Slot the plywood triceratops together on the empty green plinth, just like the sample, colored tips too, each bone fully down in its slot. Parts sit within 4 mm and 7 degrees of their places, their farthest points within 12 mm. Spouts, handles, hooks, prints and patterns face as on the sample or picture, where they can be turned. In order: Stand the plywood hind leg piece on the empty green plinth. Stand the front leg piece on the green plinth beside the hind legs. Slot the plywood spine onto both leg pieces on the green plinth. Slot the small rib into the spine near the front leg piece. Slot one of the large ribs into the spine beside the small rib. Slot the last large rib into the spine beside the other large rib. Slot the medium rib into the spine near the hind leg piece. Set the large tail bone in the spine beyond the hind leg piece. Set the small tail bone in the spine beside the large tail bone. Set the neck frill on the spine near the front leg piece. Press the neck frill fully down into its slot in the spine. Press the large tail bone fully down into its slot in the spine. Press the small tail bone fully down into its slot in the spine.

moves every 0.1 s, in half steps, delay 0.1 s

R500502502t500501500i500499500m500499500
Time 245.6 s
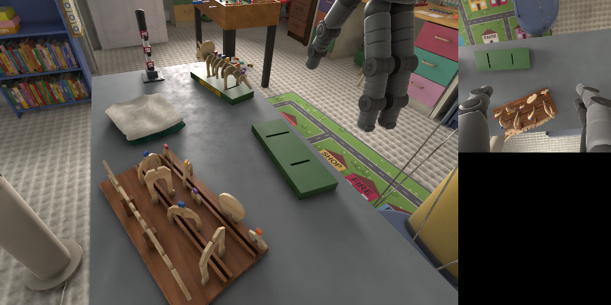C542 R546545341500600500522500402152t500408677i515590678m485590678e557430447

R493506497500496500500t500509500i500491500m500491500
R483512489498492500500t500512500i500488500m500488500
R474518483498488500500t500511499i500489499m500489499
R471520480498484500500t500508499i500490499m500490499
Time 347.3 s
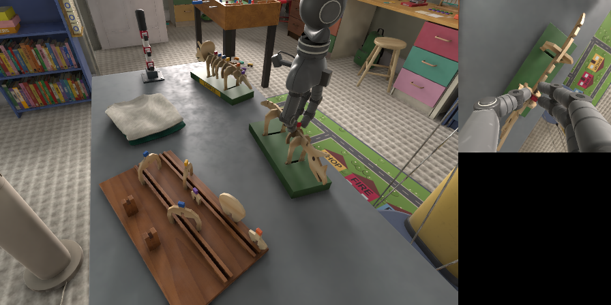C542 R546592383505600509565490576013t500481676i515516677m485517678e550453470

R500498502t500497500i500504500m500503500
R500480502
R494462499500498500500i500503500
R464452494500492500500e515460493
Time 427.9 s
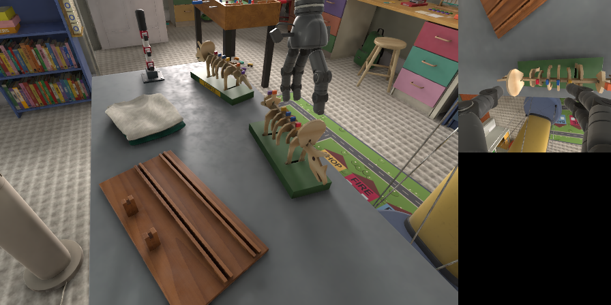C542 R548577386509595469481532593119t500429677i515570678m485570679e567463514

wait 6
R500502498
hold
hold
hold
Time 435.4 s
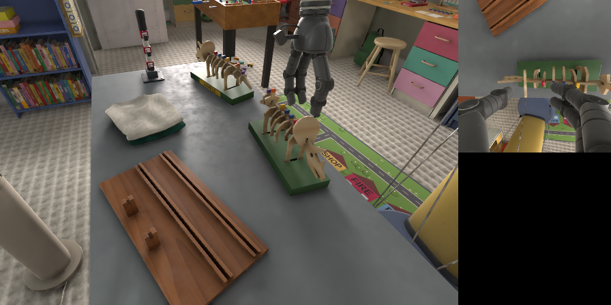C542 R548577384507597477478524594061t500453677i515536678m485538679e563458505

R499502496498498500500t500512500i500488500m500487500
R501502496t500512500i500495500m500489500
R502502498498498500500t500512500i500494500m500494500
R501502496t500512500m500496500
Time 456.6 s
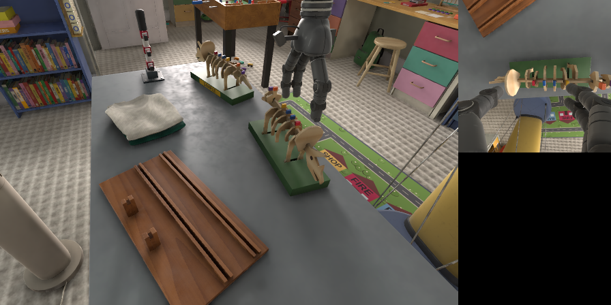C542 R548578386505599485482516597118t500429677i515570678m485570678e561455500

R502520502496502499500
R503522503494502499500
R500516502494500499500
R499514504493500497500
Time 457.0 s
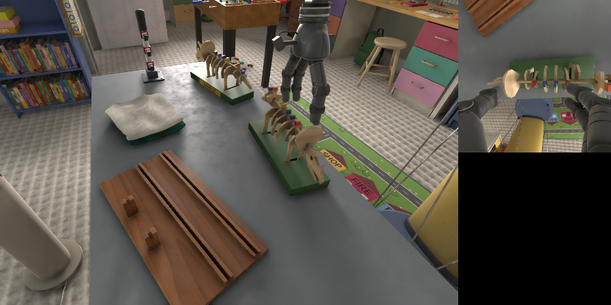C542 R548582387505598481482519597118t500429677i515570678m485570678e561458503

R498510502493500497500
R500510502493500497500i500501500
R500514502493500495500
R500516502491500496500
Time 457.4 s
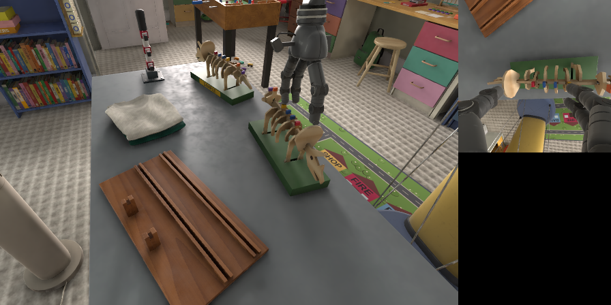C542 R548583387507597478483523596119t500429677i515570678m485570678e562461506

R498512502491500498500i500501500
R500512502493500497500
hold
Ri500502501
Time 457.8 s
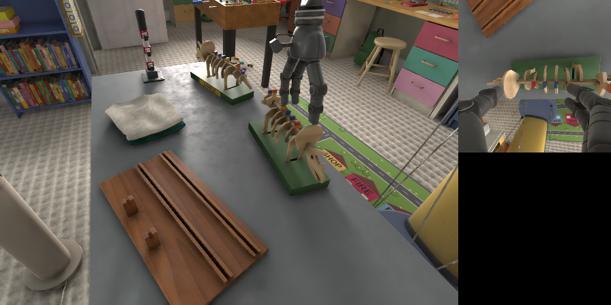C542 R548583387507597477483524596118t500429677i515570677m485570678e563462508

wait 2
R500514498497498497500
R500516498500498498500
R500518498500500498500i500503501
R502518498500500498500e497500495
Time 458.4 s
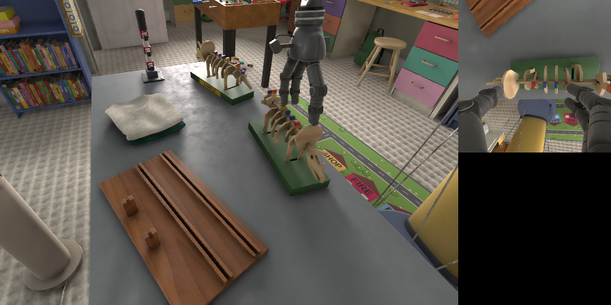C542 R548583387506598479482522596118t500429677i515570678m485570678e562461505

R502520498500500498500
R502520498500500498500
hold
R500518502
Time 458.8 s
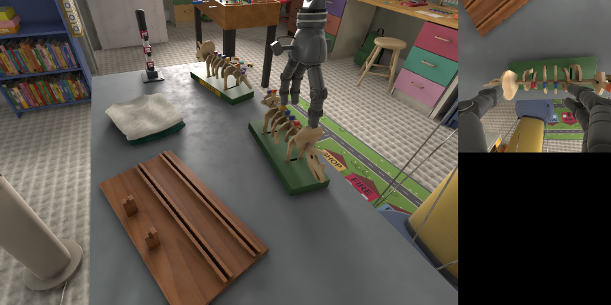C542 R548584387505598482482518597120t500427676i515571678m485570678e561459502

Ri500501501
hold
hold
R500520500500500498500t500504501i500499501m500499500
R500524500502500498500t500511501i500493501m500494501
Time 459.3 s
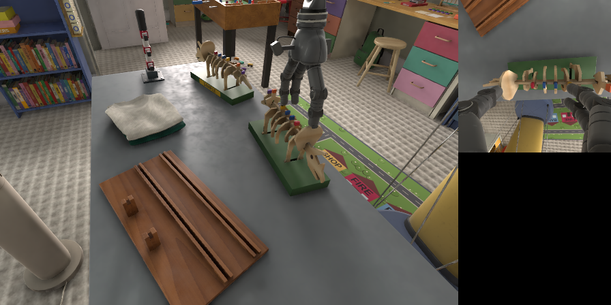C542 R548584387505598482482518597120t500427676i515570678m485570678e560458501

R500524502502500498500t500519501i500487501m500488501
R499526504504500499500t500525501i500482501m500484501
R498528502506500499500t500517501i500488501m500491500
R498530502508500498500t500494500i500504500m500509499
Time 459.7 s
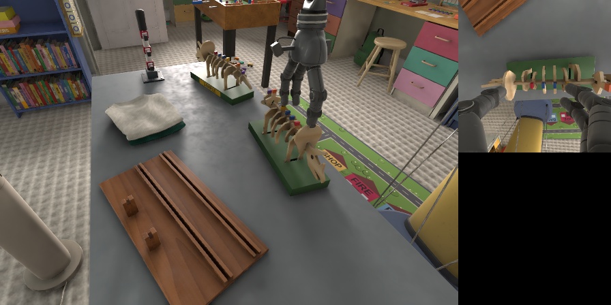C542 R547584387505599484482517597098t500437676i515559679m485557679e560459500

Rt500490500
Rt500491501
Rt500497501i500510499
Rt500501502i500512499
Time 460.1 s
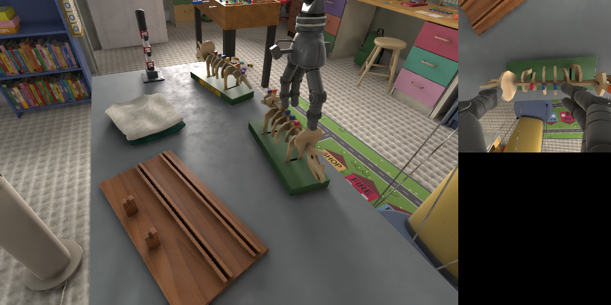C542 R547585387506599484482517597115t500425675i515559679m485567678e559459500

Rt500504502i500514499
Rt500506502i500516499
Rt500507502i500517498
Rt500508501i500519497
Rt500508502i500520497
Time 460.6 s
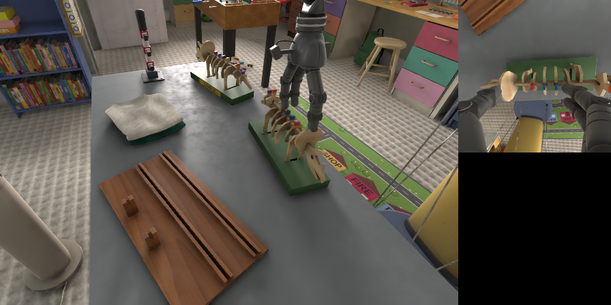C542 R547585386506599484482517597116t500425676i515561679m485568678e559459500

R499514506509502502500t500509502i500521497
R499510506i500520497
R499502506509500502500t500507501i500516497
R498492502t500500499i500506498
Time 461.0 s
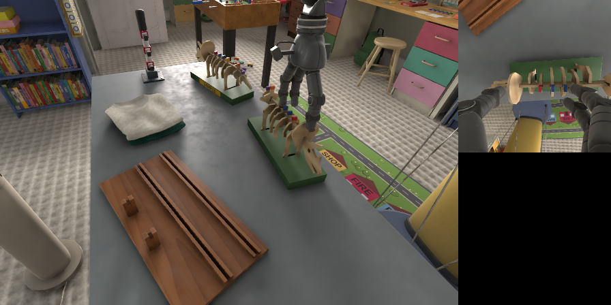C542 R547586387505599487483514598117t500434678i515579677m485568678e559458498

R500486500500500502500t500497499i500501499
R500484502498500500500t500494499i500496501m500503500
R498482509502500502500i500491502
R495484513507500503500i500491502
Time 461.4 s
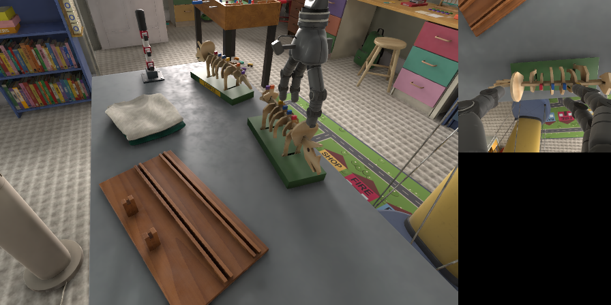C542 R547582388504599487483513598121t500429677i515578677m485570678e560456499

R492494520513498505500i500493502
R490504529520498506500i500496501e493468461
R488508536524498507500
R488510536524498507500
